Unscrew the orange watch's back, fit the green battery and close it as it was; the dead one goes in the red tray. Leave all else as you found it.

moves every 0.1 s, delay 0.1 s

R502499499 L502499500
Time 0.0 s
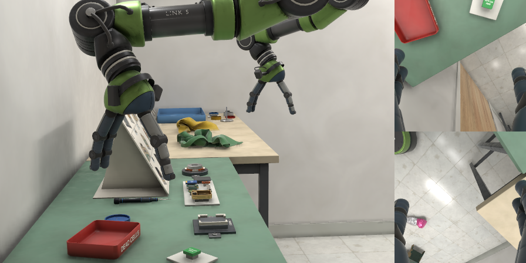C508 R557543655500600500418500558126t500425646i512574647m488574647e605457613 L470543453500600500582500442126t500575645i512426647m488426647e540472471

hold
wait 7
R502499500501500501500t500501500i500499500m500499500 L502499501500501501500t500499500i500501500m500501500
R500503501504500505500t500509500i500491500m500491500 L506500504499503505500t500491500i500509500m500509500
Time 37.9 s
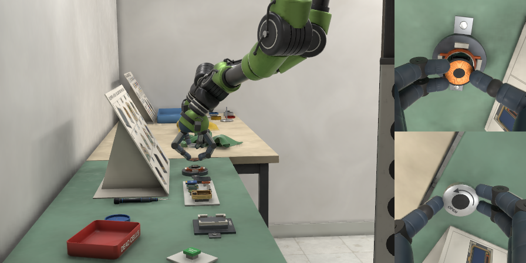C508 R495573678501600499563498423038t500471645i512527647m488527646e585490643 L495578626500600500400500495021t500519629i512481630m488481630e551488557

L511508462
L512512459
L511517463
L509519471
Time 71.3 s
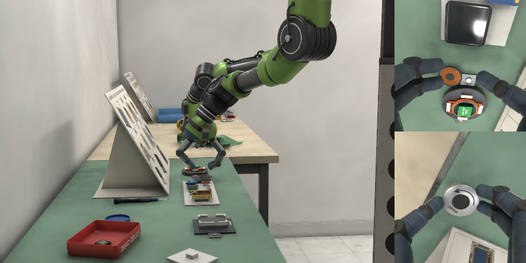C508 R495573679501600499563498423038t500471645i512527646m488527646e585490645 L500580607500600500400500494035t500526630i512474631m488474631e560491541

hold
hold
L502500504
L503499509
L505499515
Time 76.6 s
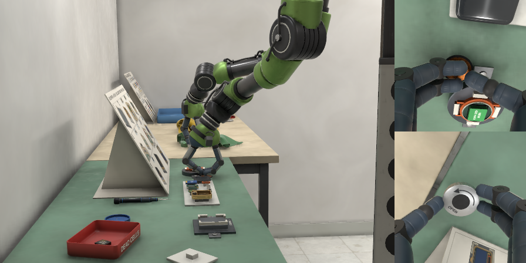C508 R495573679501600499563498423038t500471645i512527646m488527646e585490645 L503586615500600500400500494000t500513627i512499629m488497629e557490548

hold
Lt500496501i500499501m500500501
Lt500499501i500494501m500495501
R501499501 L501498499t500508500i500485500m500486500
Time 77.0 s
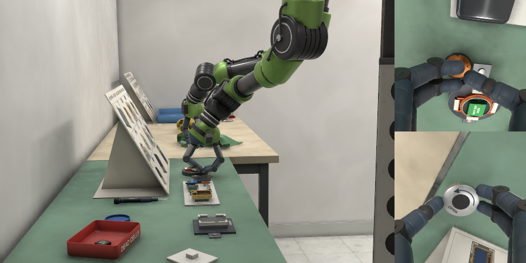C508 R495573679501600499563498423038t500471645i512527646m488527646e585490645 L503585615500600500400500494000t500512629i512496630m488496630e557490548

R501498503 L501496499500499500500t500515500i500481500m500481500
R500497506 L501494499500494500500i500484500m500483500
R500496510 L501492500500488500500
R500496513 L501491500500479500500
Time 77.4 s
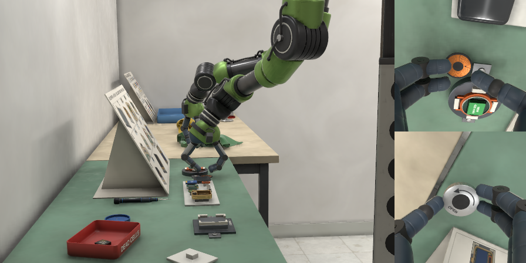C508 R495573680501600499563498423038t500471645i512527646m488527646e585490645 L503584614500600500400500492026t500523630i512480630m488480630e557491547

R500496516 L501491499500470500500i500498500
R500495516 L502493498500465500500
R500495516 L502495499500465500500
R500496512 L502496499500471500500
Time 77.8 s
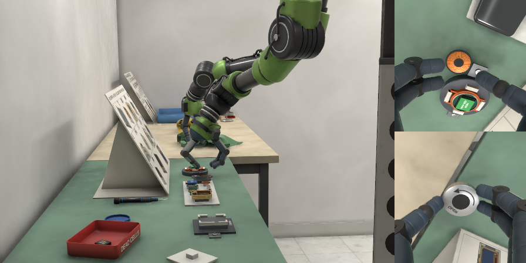C508 R495572685501600499563498423038t500471645i512527646m488527646e584490646 L503581614500600500407500463034t500526630i512475631m488475631e556490551

R500497509 L502498499499479500500
L501498499499487500500
R501498502
L501499499500498500500
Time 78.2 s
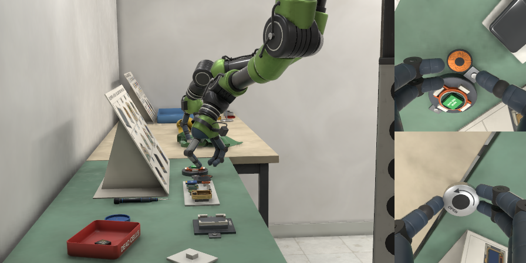C508 R495571689501600499563498423038t500471645i512527646m488527646e583489647 L503581614500600500422500438034t500526630i512475631m488475631e554489555

hold
hold
hold
L500502500
L500506500500499500500
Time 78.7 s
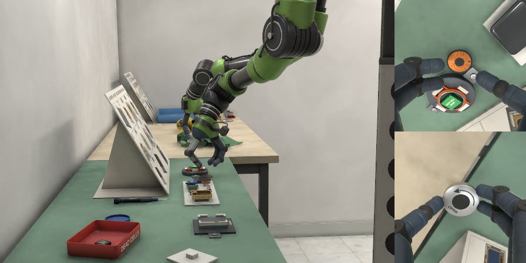C508 R495571689501600499563498423038t500471645i512527646m488527646e583489647 L504580614500600500423500437034t500526630i512475631m488475631e553489555

L500511500
L501515499501498500500
L501516499
L501514499
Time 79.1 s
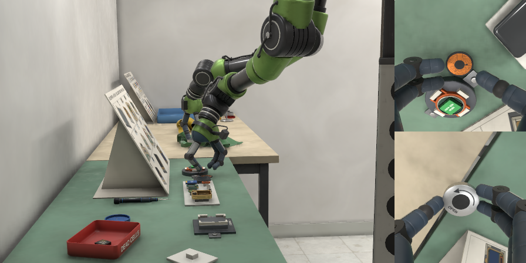C508 R495571689501600499563498423038t500471645i512527646m488527646e583489647 L503584614500600500423500436034t500526630i512475631m488475631e552488557

L501510499
L501506499
hold
hold
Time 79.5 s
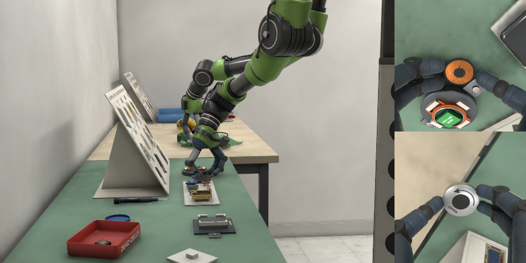C508 R495571689501600499563498423038t500471645i512527646m488527646e583489647 L504588614500600501424500435034t500526630i512475631m488475631e551488559

hold
Lt500496500i500504500m500504500
Lt500495500i500505500m500505500
Lt500495500i500505500m500505500
Lt500495500i500505500m500505500
L500500499t500499500i500501500m500501500
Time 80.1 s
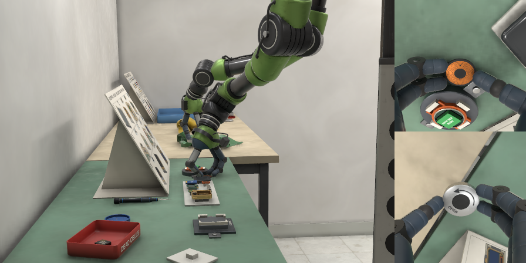C508 R495571689501600499563498423038t500471645i512527646m488527646e583489647 L504588614500600501424500435027t500522630i512478631m488478631e551488559

Lt500497498i500502499m500502499
Lt500497498
Li500503499m500503499
Lt500497499i500503499
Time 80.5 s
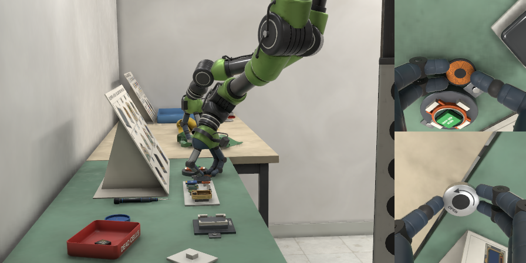C508 R495571689501600499563498423038t500471645i512527646m488527646e583489647 L503588614500600501424500435023t500520629i512480631m488479631e551488560

hold
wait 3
L501499499
L501498499
L501493499
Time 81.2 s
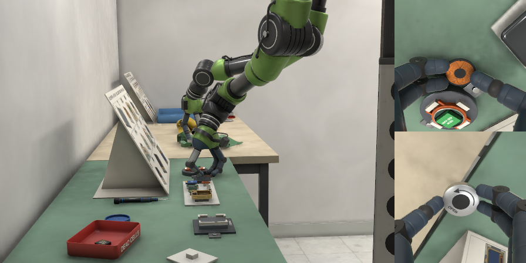C508 R495571689501600499563498423038t500471645i512527646m488527646e583489647 L503588614500600501424500435023t500520629i512480631m488480631e551488559

L501489500
L501487500
L501489499
hold
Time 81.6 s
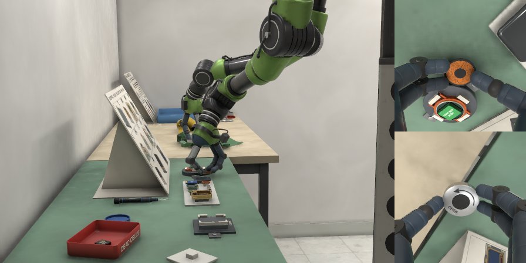C508 R495571689501600499563498423038t500471645i512527646m488527646e583489647 L504585614500600501424500435023t500520629i512480631m488480631e552488558

hold
hold
hold
L498496503
L496493507
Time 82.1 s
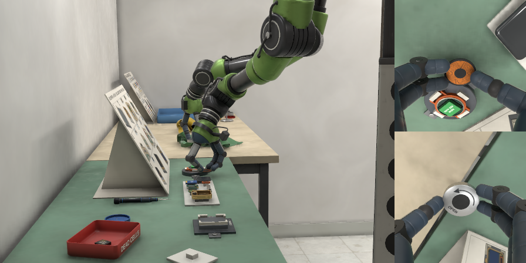C508 R495571689501600499563498423038t500471645i512527646m488527646e583489647 L503584614500600501424500435023t500520629i512480631m488480631e552489557

L490490516
L486489523
L483491528
L483494528
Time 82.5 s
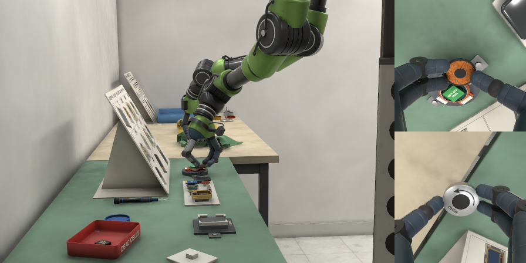C508 R495571689501600499563498423038t500471645i512527646m488527646e583489647 L500581620500600501424500435023t500520629i512480631m488480631e550487561

L487498521
L492500513
L497501506
hold
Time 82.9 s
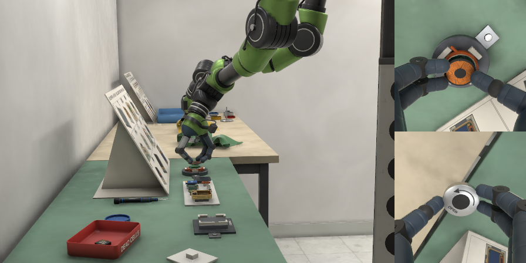C508 R495571689501600499563498423038t500471645i512527646m488527646e583489647 L496580627500600501424500435023t500520629i512480631m488480631e545483571

hold
hold
L500499499
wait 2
L500500499
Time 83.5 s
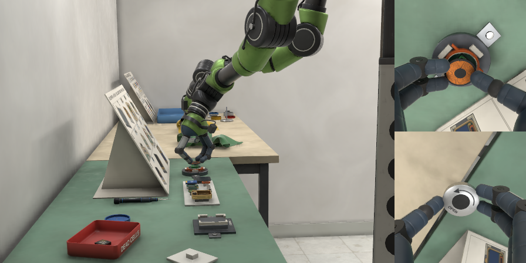C508 R495571689501600499563498423038t500471645i512527646m488527646e583489647 L495580628500600501424500435023t500520629i512480631m488480631e544483572

L500501498
L500503498
L500504498
L500504499
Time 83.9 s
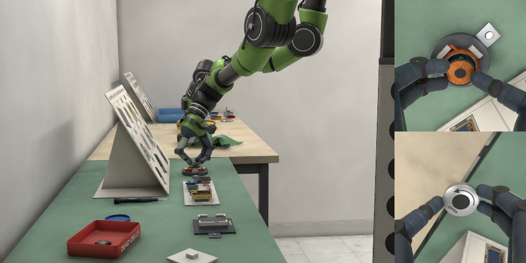C508 R495571689501600499563498423038t500471645i512527646m488527646e583489647 L495581627500600501424500435023t500520629i512480631m488480631e544482572

L500503499
L501502499
L501501498
hold
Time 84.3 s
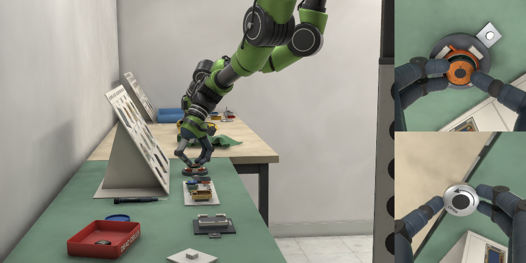C508 R495571689501600499563498423038t500471645i512527646m488527646e583489647 L495582628500600501424500435023t500520629i512480630m488480631e544482573

L501501498
hold
hold
hold
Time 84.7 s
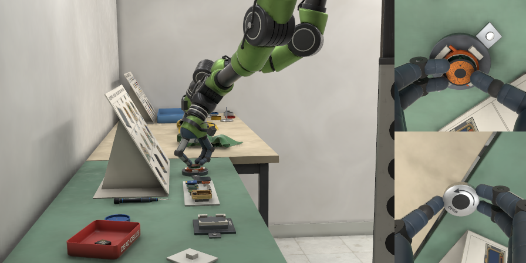C508 R495571689501600499563498423038t500471645i512527646m488527646e583489647 L495582628500600501424500435023t500520629i512480630m488480631e543482573

hold
hold
L502501498
hold
hold
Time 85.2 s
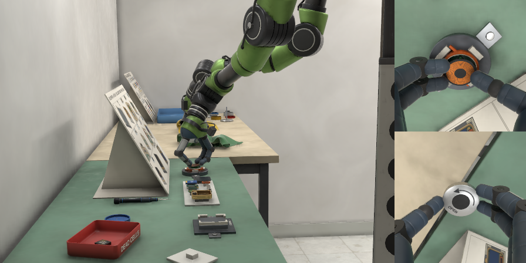C508 R495571689501600499563498423038t500471645i512527646m488527646e583489647 L495582628500600501424500435023t500520629i512480630m488480631e543482573

hold
L502501498500498500500
L502501498500497500500
L502501498500495500500
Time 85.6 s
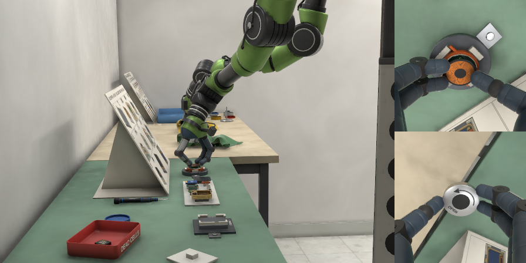C508 R495571689501600499563498423038t500471645i512527646m488527646e583489647 L495582628500600501425500434023t500520629i512480630m488480631e544482573

L502501498500494500500
L502501498500492500500
L502501498500492500500
L502501498500493499500
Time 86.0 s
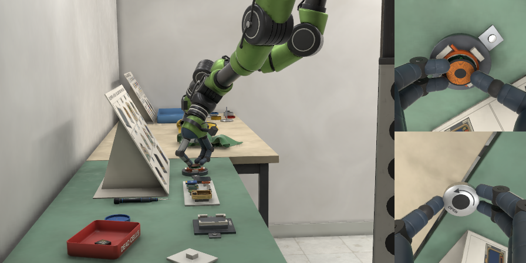C508 R495571689501600499563498423038t500471645i512527646m488527646e583489647 L495582628499600501430500429023t500520629i512481630m488480631e543481574

L502501498500495499500
hold
L503501497500498500500
hold
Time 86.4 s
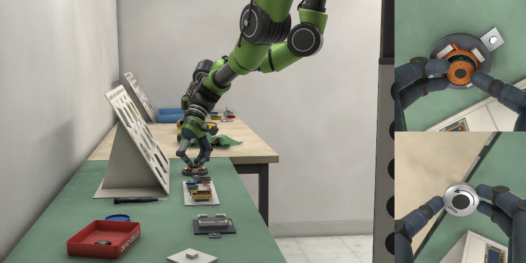C508 R495571689501600499563498423038t500471645i512527646m488527646e583489647 L495582628500600501433500425023t500520629i512481630m488480631e542480576

hold
hold
L503501498500505500500
L503501498500510500500
L503501498500514500500
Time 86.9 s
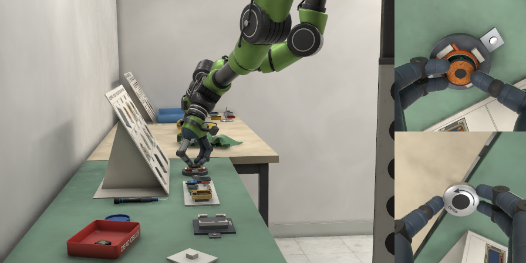C508 R495571689501600499563498423038t500471645i512527646m488527646e583489647 L495582627500600501433500426023t500520629i512481630m488480631e542480576

L503501498500515500500
L503501498500515500500
L502501498500513500500
L502501499500510500500
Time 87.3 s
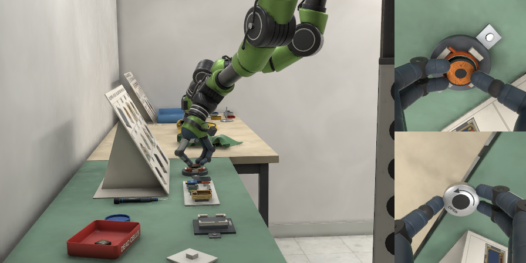C508 R495571689501600499563498423038t500471645i512527646m488527646e583489647 L496582627500600500422500438023t500520629i512481630m488480630e544482572

L502501499500507500500
hold
hold
L501501499
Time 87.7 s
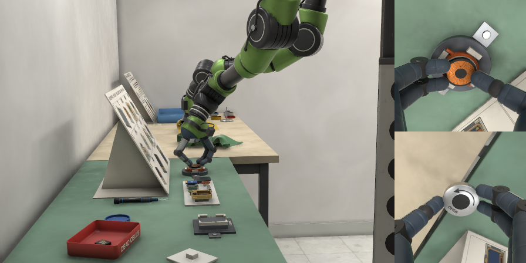C508 R495571689501600499563498423038t500471645i512527646m488527646e583489647 L496582627500600500416500445023t500520629i512481630m488480630e545483570

hold
hold
hold
L501500499500498500500
L501500499500496500500
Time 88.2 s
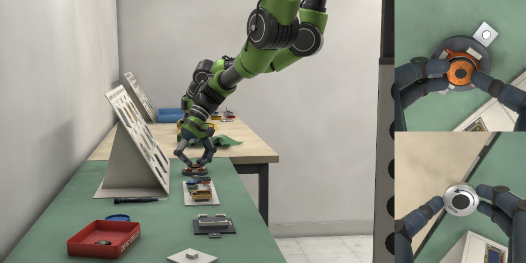C508 R495571689501600499563498423038t500471645i512527646m488527646e583489647 L496582627500600500416500446023t500520629i512481631m488480630e545484570

L501500499500495500500
L501500499500495500500
L501500499500496500500
hold
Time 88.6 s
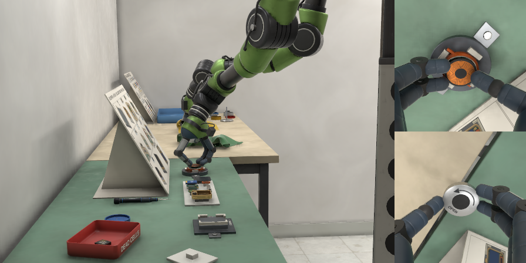C508 R495571689501600499563498423038t500471645i512527646m488527646e583489647 L496582627500600500419500442023t500520629i512481631m488480630e545483571

hold
hold
Lt500498499i500501499m500501500
Lt500501500i500501500m500501500
Lt500502500i500498500m500498500
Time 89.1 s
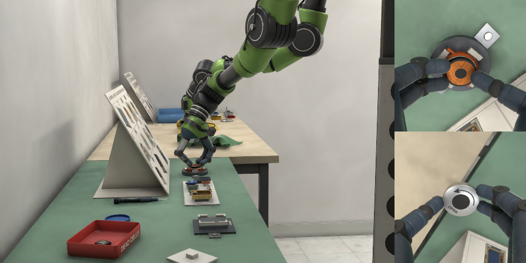C508 R495571689501600499563498423038t500471645i512527646m488527646e583489647 L496582627500600500420500440023t500520629i512481630m488480630e545483571

Lt500503500i500497500m500497500
L501499499t500504500i500495500m500495500
Lt500504500i500495500m500496500
Li500496500m500497500
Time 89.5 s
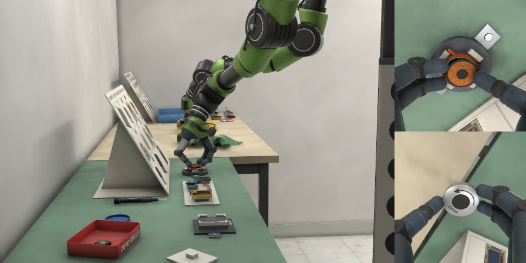C508 R495571689501600499563498423038t500471645i512527646m488527646e583489647 L496583627500600500420500440029t500524629i512478630m488477630e545483571

hold
hold
Lt500501500
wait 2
L501497499
L501493499
L501489499
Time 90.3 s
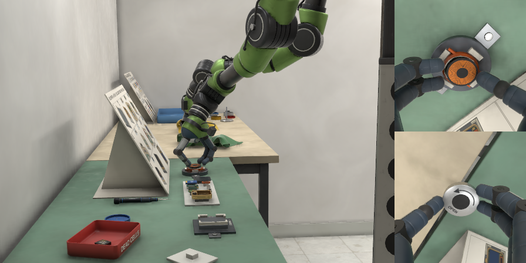C508 R495571689501600499563498423038t500471645i512527646m488527646e583489647 L496582627500600500420500440035t500527629i512475631m488475630e545483571

L501486499
L501485499
L500487499
L501491499
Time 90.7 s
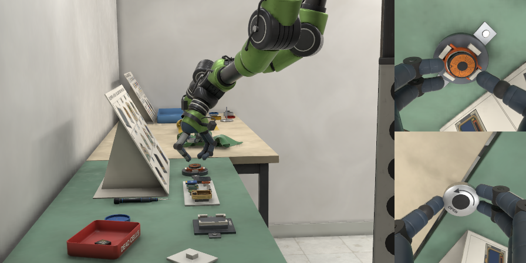C508 R495571689501600499563498423038t500471645i512527646m488527646e583489647 L496578627500600500420500440035t500527629i512475631m488475630e546484569

L500495499
hold
hold
hold
L500501498502500499500
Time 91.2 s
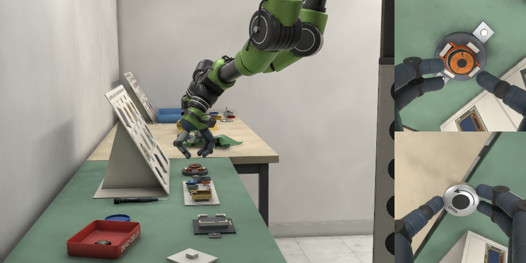C508 R495571689501600499563498423038t500471645i512527646m488527646e583489647 L496576627500600500420500440035t500527629i512475631m488475630e547485568

L500504498504500498500
L499509497506500498500
L499512497507500498500
L499514497506500499500
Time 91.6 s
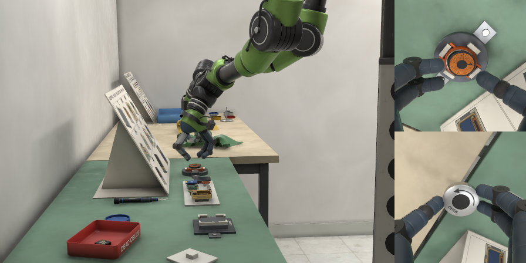C508 R495571689501600499563498423038t500471645i512527646m488527646e583489647 L495578627502600505420504440035t500527629i512475631m488475630e547485566

L500513498504500499500
L500509499
L500505500
hold
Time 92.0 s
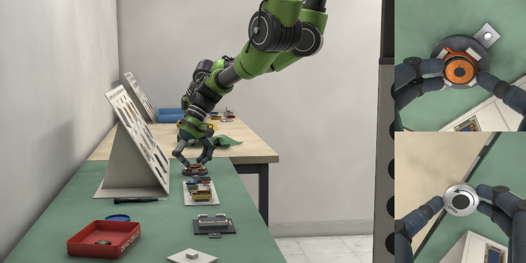C508 R495571689501600499563498423038t500471645i512527646m488527646e583489647 L495582627503600509420508441035t500527629i512475631m488475630e546485566

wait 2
Lt500496500i500504500m500504500
Li500505500
Lt500496500i500505500m500504500
Lt500496500i500505500m500504500
